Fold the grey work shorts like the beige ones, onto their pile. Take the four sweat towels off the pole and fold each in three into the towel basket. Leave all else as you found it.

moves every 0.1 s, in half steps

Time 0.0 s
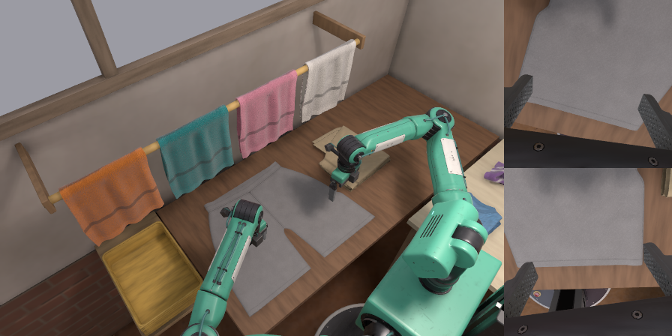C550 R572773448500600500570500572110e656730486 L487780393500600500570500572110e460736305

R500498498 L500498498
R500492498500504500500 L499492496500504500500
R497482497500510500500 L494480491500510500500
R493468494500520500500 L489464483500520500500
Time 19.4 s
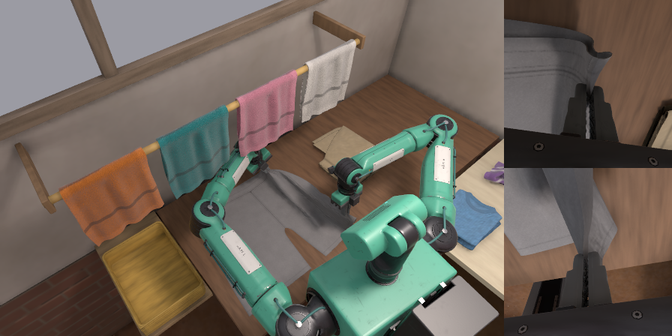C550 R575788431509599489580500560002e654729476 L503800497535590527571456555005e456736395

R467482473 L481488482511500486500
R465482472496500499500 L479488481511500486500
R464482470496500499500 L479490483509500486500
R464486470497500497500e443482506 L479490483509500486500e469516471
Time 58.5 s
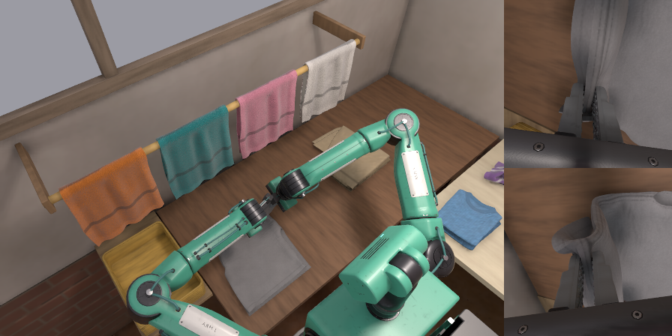C550 R507779438464589527554543428010e609702455 L480779417481590540554543428011e429716328

R526496465495500495500 L524496464495500497500
R526498465495500495500e505492497 L526498465493500496500e501492496
R526500463493500494500e505492497 L526500465493500494500e501492496
R526500465493500494500e504496499 L526500465493500494500
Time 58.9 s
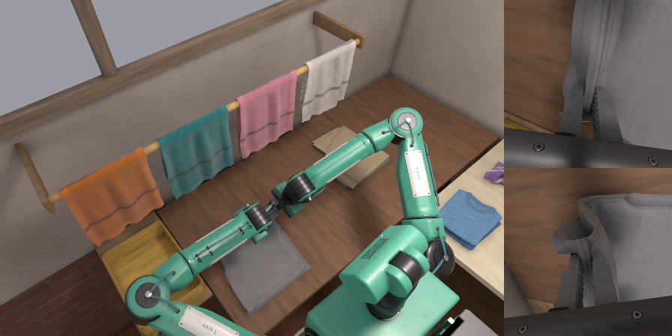C550 R512779430467592523556538426010e611700454 L485779410484592536556538426011e429715326

R526502465491500494500e504498499 L526502463491500494500
R526504467491500494500 L526504465491500494500
R528506465491500494500 L526506467493500494500
R526506465493500494500 L526506467493500494500
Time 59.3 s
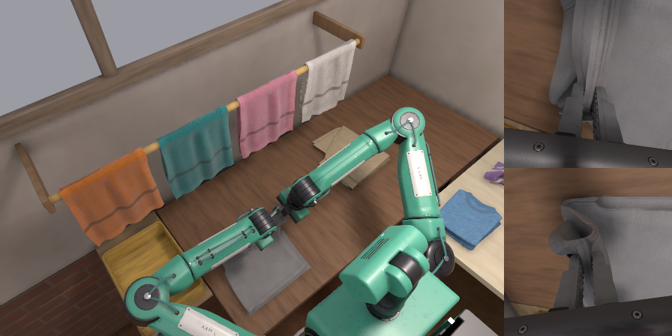C550 R517780423471594517557531424010e612700454 L491780403488594531557532424011e429715326

R526508467493500494500 L526508467491500494500
R524510466493500494500 L526510465491500494500
R524510466491500494500 L524510466491500494500
R523512468491500494500 L523512468493500494500
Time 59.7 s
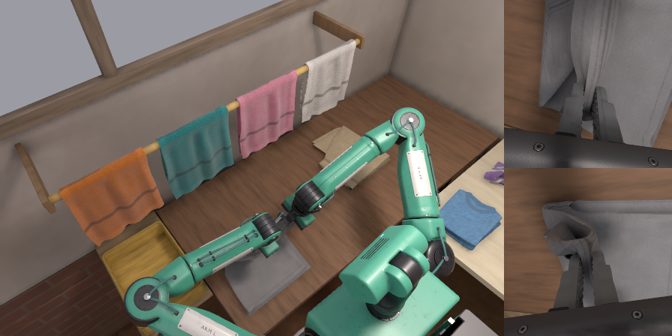C550 R522782416475596512558525422010e612700454 L496782396492597525558524423011e429716326

R525514469491500494500 L523514470493500494500
R523514470493500494500e496502501 L523514470491500494500e501504504
R523514470493500494500e494500501 L523516470491500494500e501504504
R521516470493500492500 L521516470493500494500
